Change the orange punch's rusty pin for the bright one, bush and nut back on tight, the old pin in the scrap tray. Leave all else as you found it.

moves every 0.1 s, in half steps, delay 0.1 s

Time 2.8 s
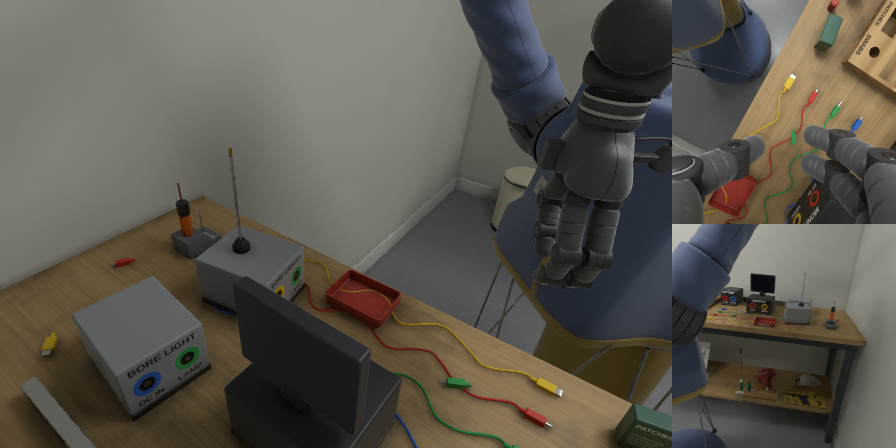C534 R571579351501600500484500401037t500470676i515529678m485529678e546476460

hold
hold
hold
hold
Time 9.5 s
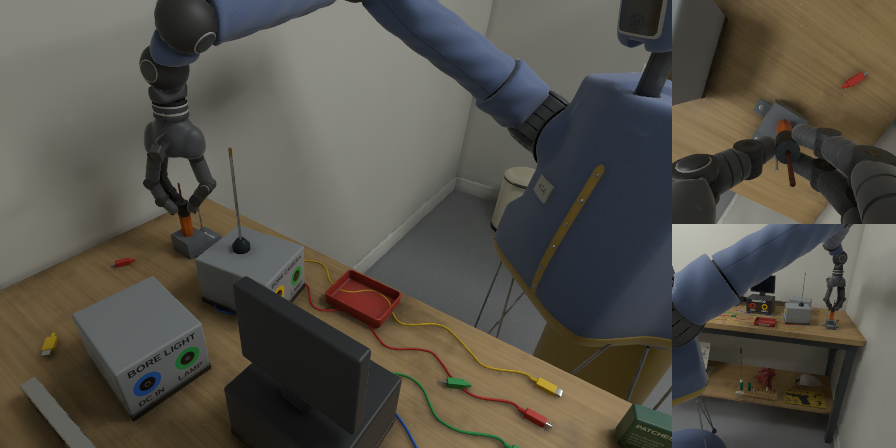C534 R426608429494600501401494514013t500482677i515517679m485517679e513508502

Rt500515493i500489495m500489495
Rt500516493i500488495m500488495
Rt500517493i500487495m500487495
Rt500516493
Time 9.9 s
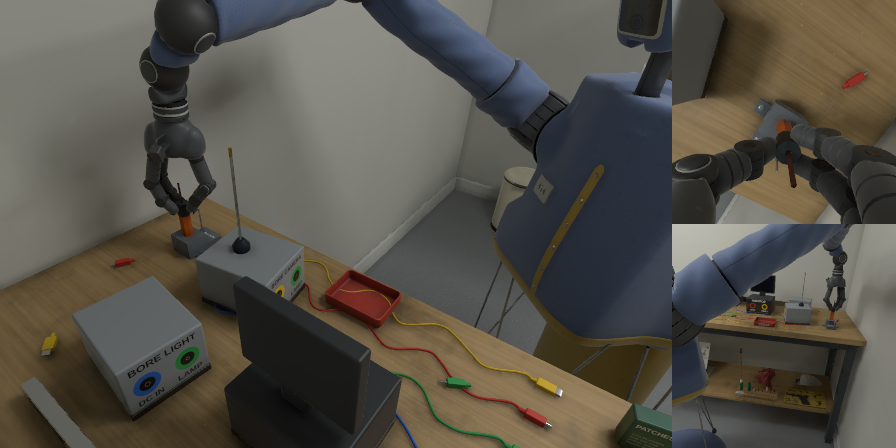C534 R426609429494600501401494514010t500484676i515516678m485515678e513508502

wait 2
R502496501500456500500t500521490i500483493m500483493
R503494504501412498500t500523489i500482492m500482492e512484499
R503494504499398497500
R502494501498396499500e515478492
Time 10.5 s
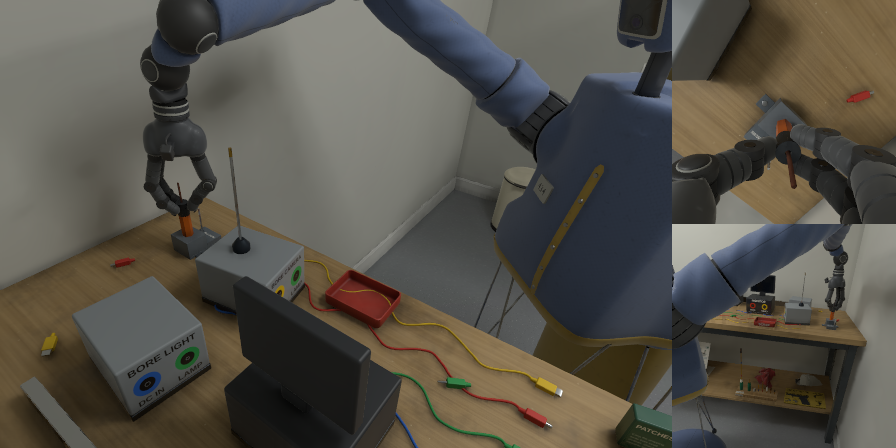C534 R426609429494600499402494483009t500484676i515515678m485515678e514506502

R499496502498398499500
R500496500500398500500e514478478
R498496499500396500500
R498496499500394500500e513480466
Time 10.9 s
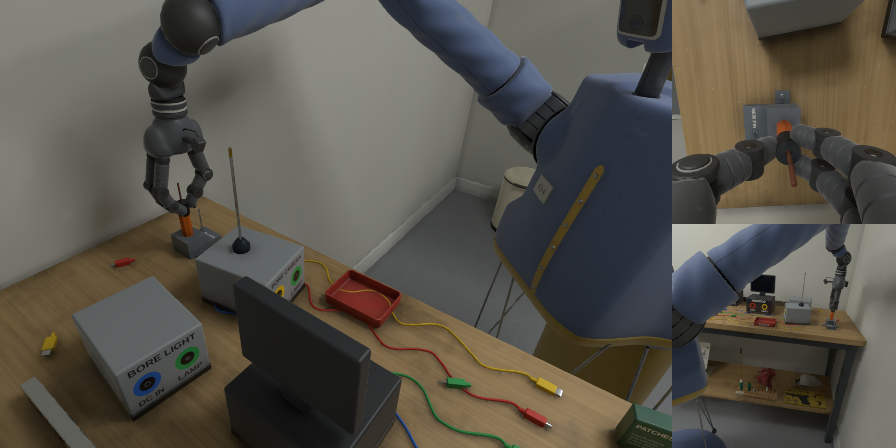C534 R425608430497600495442494418009t500484676i515515678m485515678e518500500

R498496499498394499500
R499496497498400499500
R499496497500408500500
R499496497500410500500e497506471
